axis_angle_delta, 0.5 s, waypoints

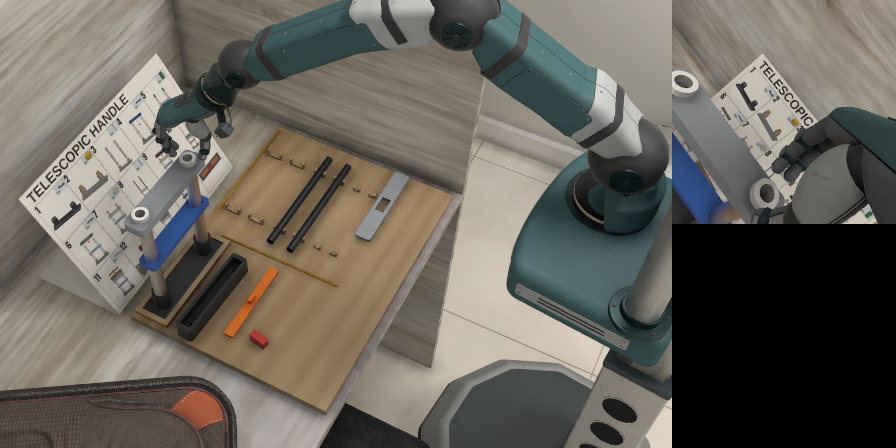R 714 260 318, 0 0 -100, 94 35 0, 37, tips 15 19 124, 21 70 125, 4 72 125. Base. Camera -82 989 1456, 34 -51 -79, -83 -56 1

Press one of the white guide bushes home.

rotation: 0.82 0.28 0.50 0.1; gripper: 2.0; thumb: 0.0 0.8 0.0; index: 0.0 -1.0 0.0; middle: 0.0 -1.0 0.0
base: 0.0 0.0 0.0
